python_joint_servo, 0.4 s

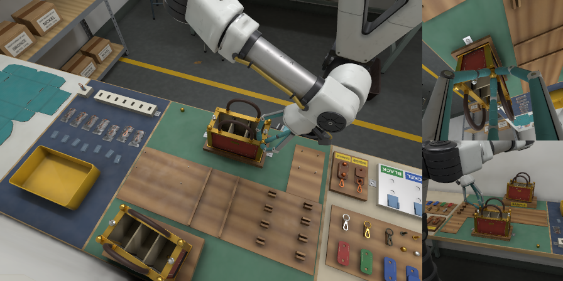R joints 100 27 -111 114 -95 95 -50, 393 -136 135, 6 -40 -91, 71 -63 32, 11, tips 0 -11 198, 11 5 199, -10 8 198. Torso joints 393. Base. Camera 773 -84 740, -44 -28 -86, -49 87 -4
arm.servo_j([1.750, 0.479, -1.942, 1.996, -1.657, 1.654, -0.873])
arm.gripper.move(0.011)
arm.move_thumb(0.000, -0.011, 0.198)
arm.move_index(0.011, 0.005, 0.199)
arm.move_middle(-0.010, 0.008, 0.198)
torso.move(0.393)
base.move(0.000, 0.000, 0.000)

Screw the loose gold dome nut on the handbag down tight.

arm.servo_j([1.722, 0.489, -1.911, 1.994, -1.671, 1.684, 0.256])
arm.gripper.move(0.000)
arm.move_thumb(0.000, -0.007, 0.196)
arm.move_index(0.000, 0.003, 0.195)
arm.move_middle(-0.003, -0.001, 0.195)
